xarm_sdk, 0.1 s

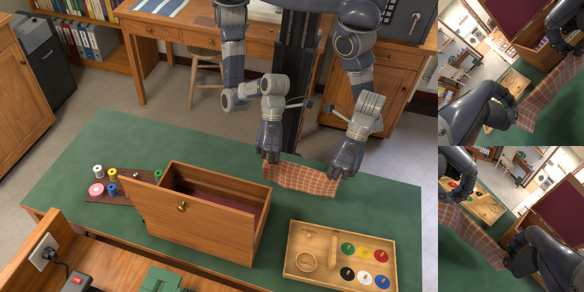R 446 87 152, 0 0 -100, 96 27 0, 0, tips 17 33 123, 22 52 124, 7 45 124, -10 43 56, -22 42 51. L 431 279 152, 0 0 -100, -99 12 0, 0, tips 19 -37 122, 23 -55 124, 7 -44 124, -10 -43 56, -22 -42 51. Base. Camera 1179 238 1040, -61 -28 -75, -40 92 -2
right.set_servo_cartesian([445.9, 87.0, 152.0, -179.9, -0.2, 105.9])
right.set_gripper_position(2)
right.move_thumb(17.0, 33.4, 123.1)
right.move_index(22.4, 52.2, 123.6)
right.move_middle(7.1, 45.0, 124.4)
right.move_ring(-10.1, 42.7, 55.8)
right.move_little(-21.9, 41.7, 51.0)
left.set_servo_cartesian([431.5, 278.8, 152.0, 180.0, -0.2, -97.2])
left.set_gripper_position(0)
left.move_thumb(19.1, -37.4, 122.2)
left.move_index(23.2, -55.0, 123.8)
left.move_middle(6.8, -43.9, 124.1)
left.move_ring(-10.4, -43.3, 56.1)
left.move_little(-22.0, -41.7, 50.6)
base.move(0.0, 0.0, 0.0)

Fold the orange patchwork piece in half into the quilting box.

right.set_servo_cartesian([446.7, 83.7, 152.0, -179.9, -0.3, 105.8])
right.set_gripper_position(0)
right.move_thumb(16.5, 42.9, 120.8)
right.move_index(22.0, 50.2, 122.9)
right.move_middle(5.6, 39.8, 121.5)
right.move_ring(-10.2, 42.6, 55.7)
right.move_little(-21.5, 41.7, 51.0)
left.set_servo_cartesian([432.0, 275.8, 152.7, 179.9, 0.0, -97.2])
left.move_thumb(16.2, -43.3, 120.5)
left.move_index(22.9, -54.1, 122.6)
left.move_middle(5.9, -40.3, 121.8)
left.move_ring(-10.6, -43.5, 56.0)
left.move_little(-21.6, -41.7, 50.6)
